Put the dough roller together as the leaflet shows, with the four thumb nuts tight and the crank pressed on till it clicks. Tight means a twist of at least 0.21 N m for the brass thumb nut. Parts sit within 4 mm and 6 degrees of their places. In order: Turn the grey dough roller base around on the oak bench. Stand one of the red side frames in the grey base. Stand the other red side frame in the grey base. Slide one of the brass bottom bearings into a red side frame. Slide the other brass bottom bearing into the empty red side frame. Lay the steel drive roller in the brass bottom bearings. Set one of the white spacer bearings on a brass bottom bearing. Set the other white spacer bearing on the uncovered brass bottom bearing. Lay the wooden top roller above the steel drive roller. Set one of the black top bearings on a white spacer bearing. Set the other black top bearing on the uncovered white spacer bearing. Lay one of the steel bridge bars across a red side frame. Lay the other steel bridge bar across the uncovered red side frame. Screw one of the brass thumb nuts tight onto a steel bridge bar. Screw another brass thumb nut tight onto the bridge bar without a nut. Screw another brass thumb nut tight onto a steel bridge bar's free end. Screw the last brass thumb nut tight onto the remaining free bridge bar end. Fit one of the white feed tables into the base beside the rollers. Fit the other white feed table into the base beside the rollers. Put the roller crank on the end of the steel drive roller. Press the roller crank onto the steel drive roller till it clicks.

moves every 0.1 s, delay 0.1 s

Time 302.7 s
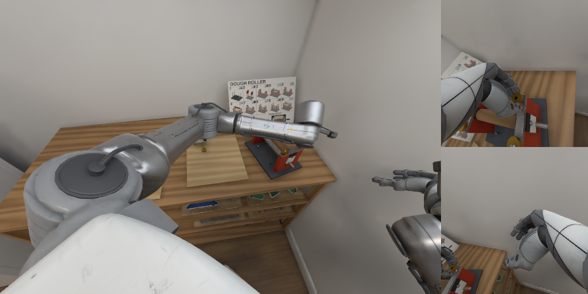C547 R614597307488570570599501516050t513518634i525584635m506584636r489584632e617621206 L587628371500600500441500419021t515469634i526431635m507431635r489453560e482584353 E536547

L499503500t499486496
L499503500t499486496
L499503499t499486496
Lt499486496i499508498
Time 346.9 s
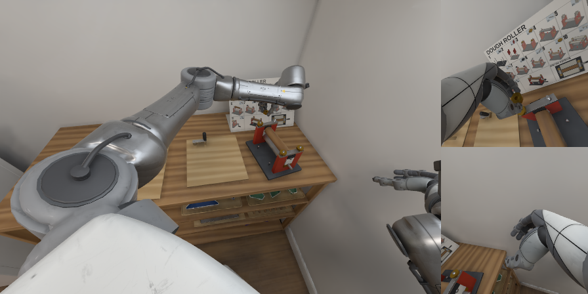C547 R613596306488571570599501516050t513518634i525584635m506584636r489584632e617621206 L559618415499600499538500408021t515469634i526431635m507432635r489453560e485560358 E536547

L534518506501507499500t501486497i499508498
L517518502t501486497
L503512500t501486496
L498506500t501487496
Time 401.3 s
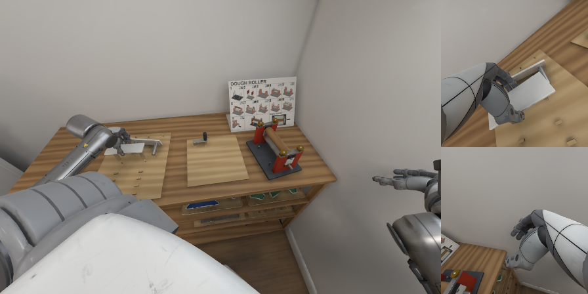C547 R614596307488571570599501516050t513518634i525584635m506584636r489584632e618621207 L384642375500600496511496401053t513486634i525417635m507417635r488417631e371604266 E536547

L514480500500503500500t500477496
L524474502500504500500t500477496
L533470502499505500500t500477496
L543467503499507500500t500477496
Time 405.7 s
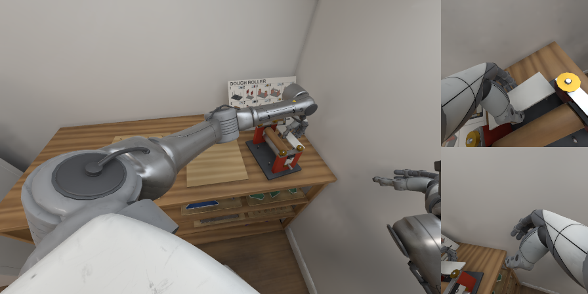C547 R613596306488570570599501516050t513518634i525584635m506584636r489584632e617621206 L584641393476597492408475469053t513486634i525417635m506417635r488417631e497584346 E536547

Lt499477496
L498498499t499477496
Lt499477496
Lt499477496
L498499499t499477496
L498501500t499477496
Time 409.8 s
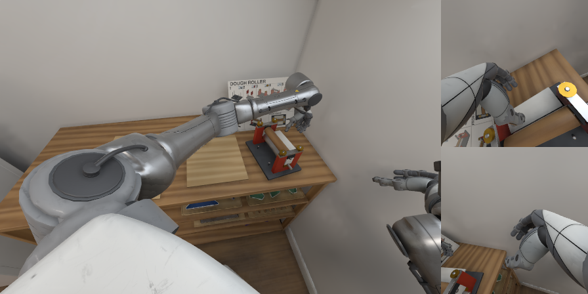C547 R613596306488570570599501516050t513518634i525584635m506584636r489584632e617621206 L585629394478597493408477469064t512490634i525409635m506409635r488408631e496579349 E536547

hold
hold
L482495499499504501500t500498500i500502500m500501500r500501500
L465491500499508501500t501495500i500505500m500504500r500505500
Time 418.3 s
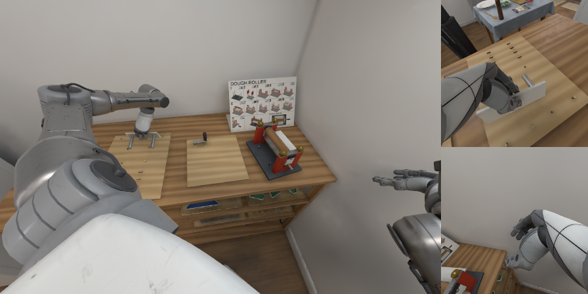C547 R614596307488571570599501516050t513518634i525584635m506584636r489584632e618621206 L391647404464589528507473596002t517459634i525440636m506441635r489443631e393562338 E536547

L510491495502502499500t502473488m500507497
L517490493504503497500t502473488
L526488491506506496500t502473488e492483495
L534487489507507495500t502473488e492480494
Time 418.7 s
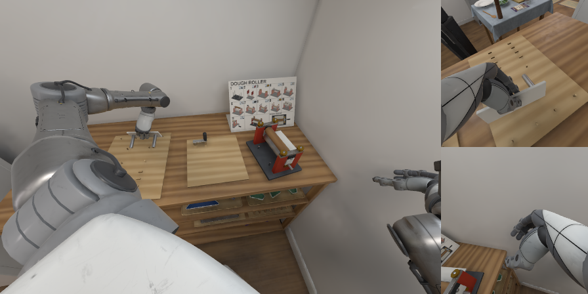C547 R614596307488571570599501516050t513518634i525584635m506584636r489584632e618621206 L395645403467589532509470595002t517459634i525440636m506441635r489443631e391559337 E536547

L543487487508509494500t502473488
L550489486510510492500t502473488r500505498
L554491486511512491500t501473488
L556492486512513491500t501473488
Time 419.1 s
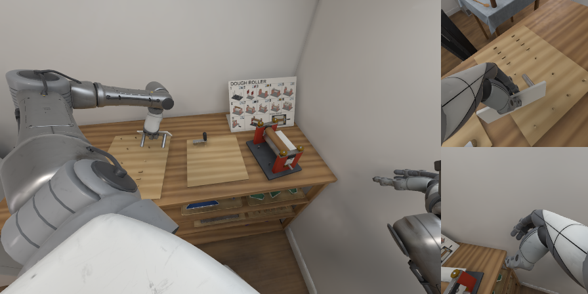C547 R614596307488571570599501516050t513518634i525584635m506584636r489584632e618621206 L412640400478586546518458589002t517459634i525440636m506441635r489443631e387551334 E536547

L555494488513513491500t501473488
L556495490514513490500t501473488m500506497
L557496492514514489500t501473488
L557497493514515489500t501473488
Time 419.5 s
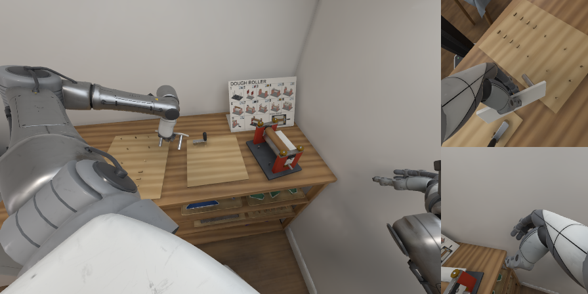C547 R614596307488571570599501516050t513518634i525584635m506584636r489584632e618621207 L438637397500576565527437573002t517459634i525440636m506441635r489443632e386550333 E536547

L556498494515516489500t501473488
L557499495515516488500t501473488
L556500496515516488500t501473488
L556500496516515489500t501473488
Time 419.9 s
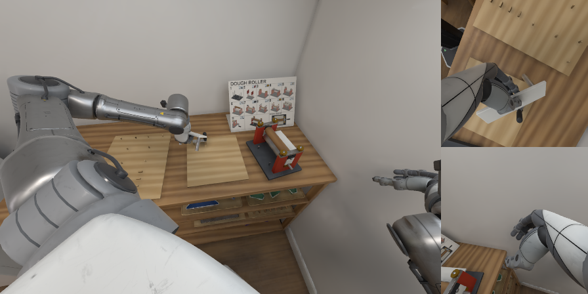C547 R614596307488571570599501516050t513518634i525584635m506584636r489584632e618621207 L459637396523562575530422555002t517459634i525440636m506441635r489443632e387556334 E536547

L555500494516515490500t501474488
L554500492515515490500t501474488
L551500490513514490500t501474488
L549500487512512491500t501474489
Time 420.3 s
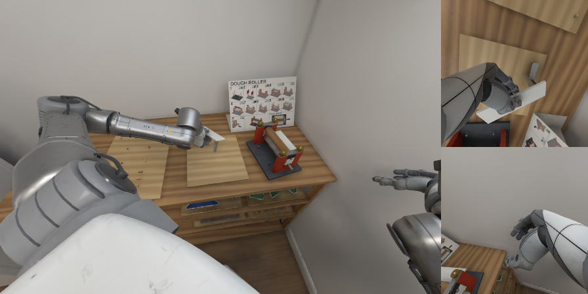C547 R614596307488571570599501516050t513518634i525584635m506584636r489584632e618621207 L482636394546541579527409531002t517459634i525440636m506441635r489443632e390570335 E536547

L547500483511511492500t500474489i497518492r500506497
L545500480510510493500t500474489
L543500479509509494500t500474489
L540500478509508494500t500474489m500506498r500504498
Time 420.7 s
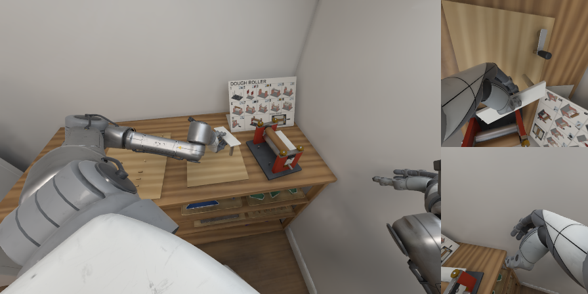C547 R614596307488571570599501516050t513518634i525584635m506584636r489584632e618621207 L502636388562523575521403513002t517459634i524440636m506441635r489443631e396585335 E536547

L539500479508508494500t500474489e522536495
L537501481507507495500t500474489
L535503485506506496500t500474489
L532504489505504497500t500474489
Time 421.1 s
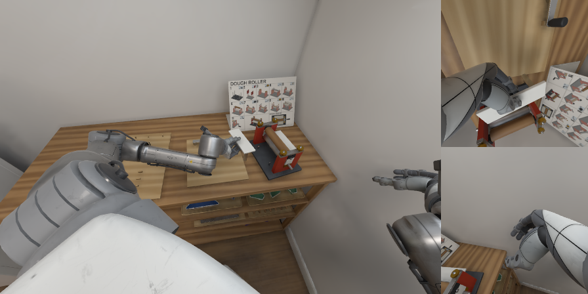C547 R614596307488571570599501516050t513518634i525584635m506584636r489584632e618621207 L521636380572509569513401499002t517459634i524440636m507441636r488443631e407602334 E536547

L529504494503503498500t500474489
L525505498502502498500t500474489
L519504500501502499500t500474489
L514504501t500474489
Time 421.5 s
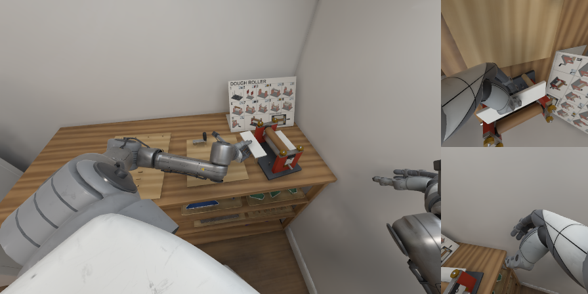C547 R614596307488571570599501516050t513518634i525584635m506584636r489584632e618621207 L531638378574504567511401495002t517459634i524440636m507441636r488443631e414607334 E536547

L509503501t500474489
L506501501t500474489
Lt499474489
Lt499474489
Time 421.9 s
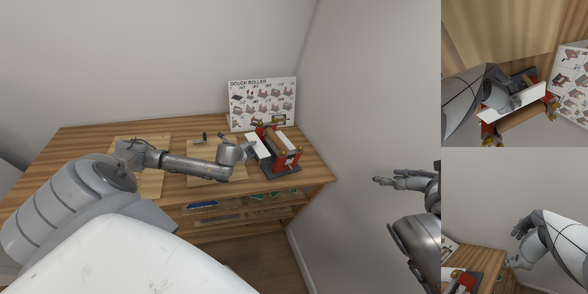C547 R614596307488570570599501516050t513518634i525584635m506584636r489584632e618621207 L536640379575504566510401494002t517459634i524440636m507441636r488443631e419609335 E536547

Lt499474489
Lt499474489
L500499499t499474489
Lt499474489
L503499500t499474489
L509500502t499474489
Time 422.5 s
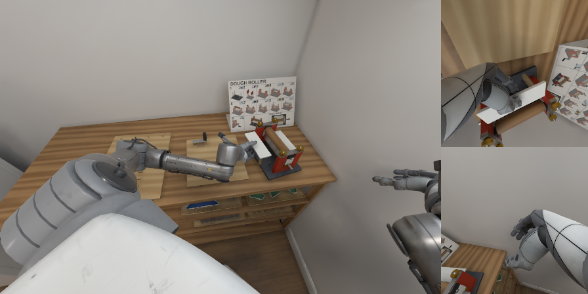C547 R614596307488570570599501516050t513518634i525584635m506584636r489584632e618621207 L536640379575504566511401494002t517459634i524440636m507441636r488443631e419609335 E536547

L516502504t499474489
L521503505t499474489
L522503505501499500500t499474489
L520504505t499474489
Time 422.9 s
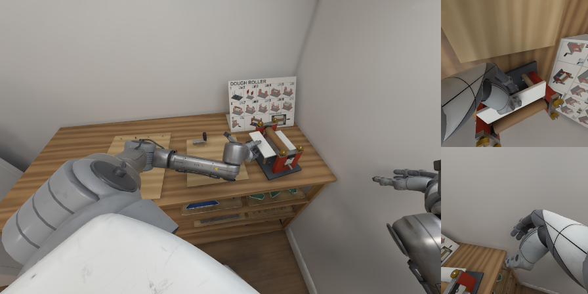C547 R614596307488571570599501516050t513518634i525584635m506584636r489584632e618621207 L543641382575504566510401494002t517459634i524440636m507441636r488443631e425610336 E536547

L516502504t498474489
L512501503t498474489
L507500501t498474489
Lt498474489
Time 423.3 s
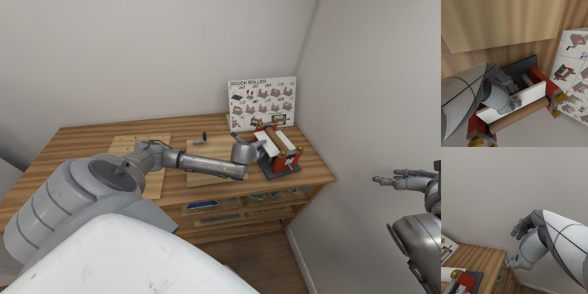C547 R614596307488570570599501516050t513518634i525584635m506584636r489584632e617621207 L550643384574503567511401493002t517459634i524440636m507441636r488443631e432612337 E536547

Lt498474489
L499498499t498475489r500505497
Lt498475489
Lt498475489
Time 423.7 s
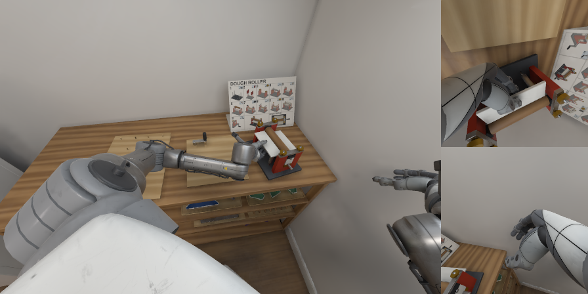C547 R614596307488570570599501516050t513518634i525584635m506584636r489584632e618621207 L550643384574504567511401494002t517459634i524440636m507441636r488443631e433613338 E536547

Lt498475489r501504498
L499499500t498475489
Lt498475489
Lt498475489r500504498
Lt497475489
Lt497475489
Lt497475489
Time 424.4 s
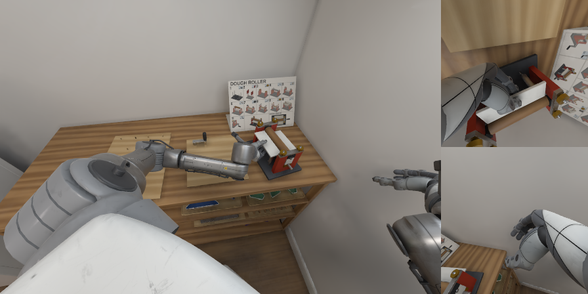C547 R614596307488570570599501516050t513518634i525584635m506584636r489584632e618621207 L550643384574504567511401494002t517459634i524440636m507441636r489443631e433612338 E536547

L499500498t497475489
L499503498t497475489
L499504498t497475489
L500504499t497475490
L500504499t497475490e502504497
